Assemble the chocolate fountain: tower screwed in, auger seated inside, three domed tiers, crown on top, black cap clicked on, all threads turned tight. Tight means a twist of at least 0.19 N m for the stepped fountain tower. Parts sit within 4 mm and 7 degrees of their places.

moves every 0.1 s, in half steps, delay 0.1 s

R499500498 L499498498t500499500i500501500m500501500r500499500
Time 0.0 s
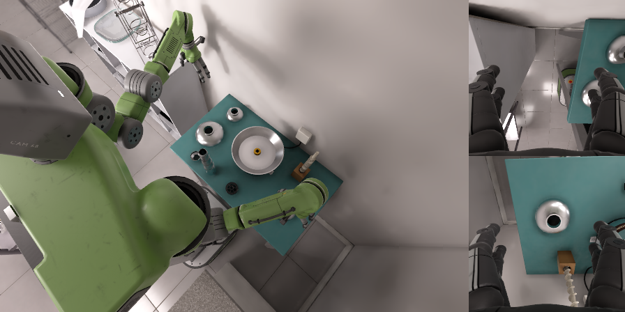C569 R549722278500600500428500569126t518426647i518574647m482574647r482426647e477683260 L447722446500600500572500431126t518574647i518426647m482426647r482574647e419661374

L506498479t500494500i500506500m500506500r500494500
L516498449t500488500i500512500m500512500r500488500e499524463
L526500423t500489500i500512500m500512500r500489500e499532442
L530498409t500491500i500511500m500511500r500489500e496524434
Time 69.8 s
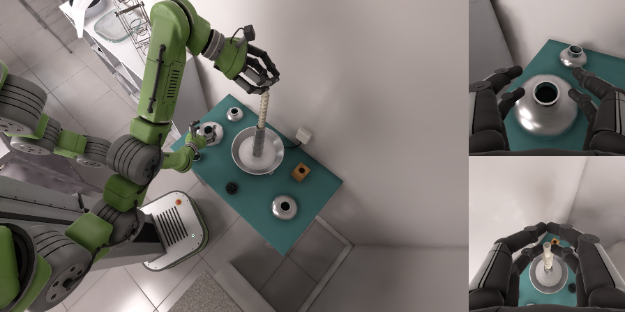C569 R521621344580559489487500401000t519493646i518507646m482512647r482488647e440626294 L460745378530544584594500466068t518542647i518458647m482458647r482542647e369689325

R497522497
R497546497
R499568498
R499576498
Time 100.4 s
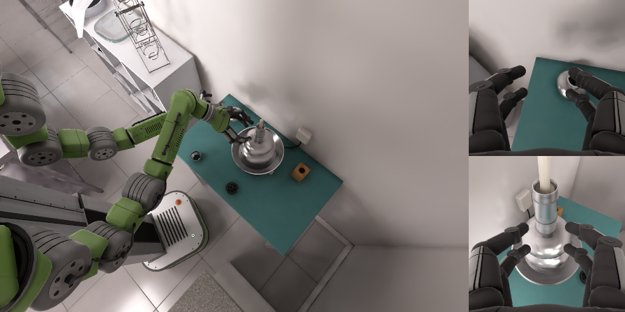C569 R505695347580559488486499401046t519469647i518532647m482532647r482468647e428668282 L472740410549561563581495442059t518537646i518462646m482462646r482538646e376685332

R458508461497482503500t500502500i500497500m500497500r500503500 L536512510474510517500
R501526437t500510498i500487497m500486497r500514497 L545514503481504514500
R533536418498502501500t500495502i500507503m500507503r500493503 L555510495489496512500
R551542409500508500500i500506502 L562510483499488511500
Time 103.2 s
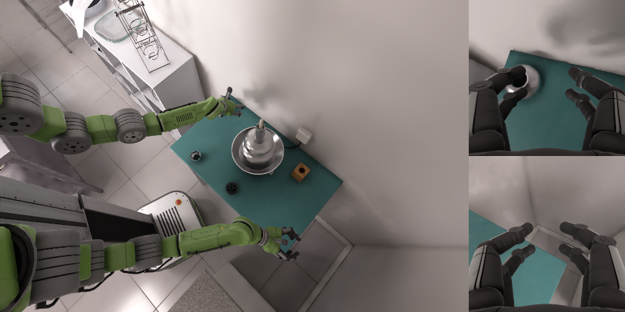C569 R550742246580557481477500403036t519474646i518526646m482526647r482474647e427688241 L493745408533577555585500448059t518537646i518462646m482462646r482538646e405675343

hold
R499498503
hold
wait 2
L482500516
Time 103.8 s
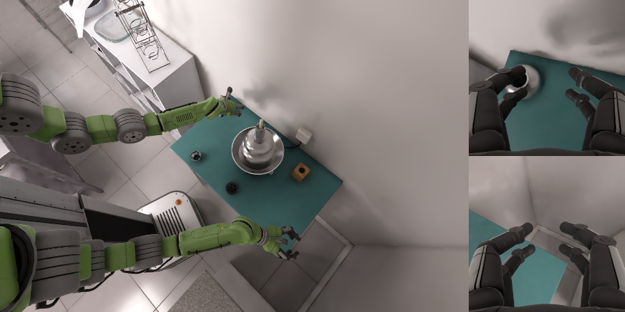C569 R551742246580558481477500403036t519474646i518526646m482526647r482474647e427688241 L493745408533577555585500448059t518537646i518462646m482462646r482538646e405675343

L464500534
L453500546500502500500
L455496545
L463500535
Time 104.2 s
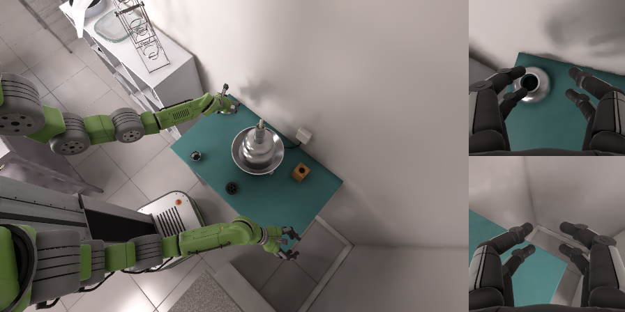C569 R551742246580558481477500403036t519474646i518526646m482526647r482474647e427688241 L488745414533577555585500448059t518537646i518462646m482462646r482538646e401675345

L477498522
L488498510
L497498503
hold
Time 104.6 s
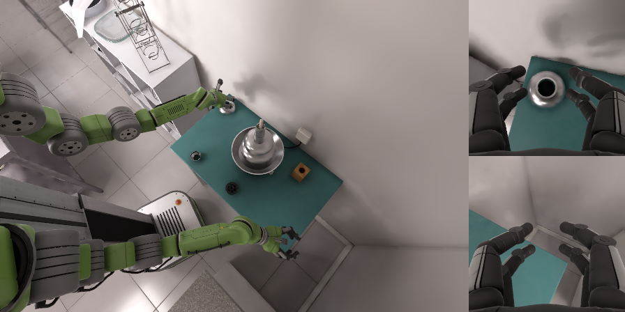C569 R550742246580557481477500403036t519474646i518526646m482526647r482474647e427688241 L483745420534577555585500447059t518537646i518462646m482462646r482538646e398676346

hold
L501514502
L502530508499500498500
L505538509
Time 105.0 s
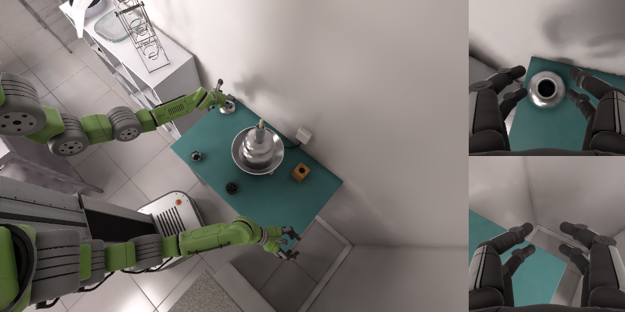C569 R551742246580557481477500403036t519474646i518526646m482526647r482474647e427688241 L483746420533577555585500447059t518537646i518462646m482462646r482538646e399676346

L505536509
L504530507
L501526504t500497500i500503500m500503500r500497500
L498516501t500492500i500508500m500508500r500492500
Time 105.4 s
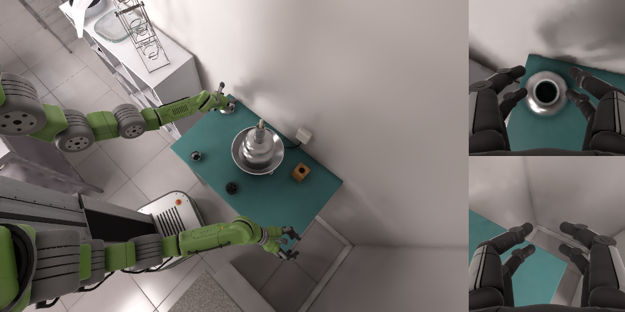C569 R551742246580558481477500403036t519474646i518526646m482526647r482474647e427688241 L484754422534577554585500447059t518537646i518462646m482462646r482538646e403677349

L496510499t500488500i500512500m500512500r500488500
Lt500488500i500512500m500512500r500488500
L497502499t500498500i500503500m500504500r500497500
Lt500496498i500507498m500509498r500491498
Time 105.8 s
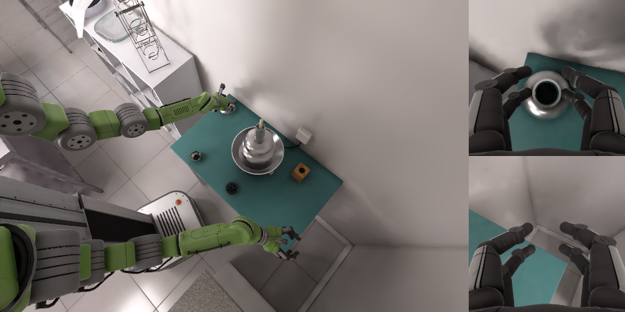C569 R551742246580557481477500403036t519474646i518526646m482526647r482474647e427688241 L485757423534576555585500447041t518528647i518471646m482470647r482530646e404677350

L497504499500498500500t500494498i500509497m500513497r500487497
hold
L497504499500500500500t500495499i500507499m500513497r500486497
Lm500513497r500487497
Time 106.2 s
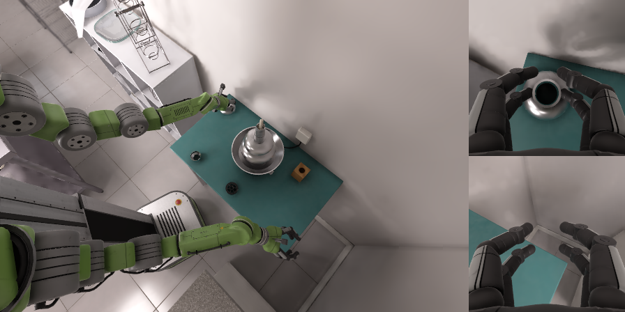C569 R551742246580557481477500403036t519474646i518526646m482526647r482474647e427688241 L485756422534576555585500448022t518520645i518481644m482473646r482528646e404677350

L496502499
L495486497
L498468494
L507442483
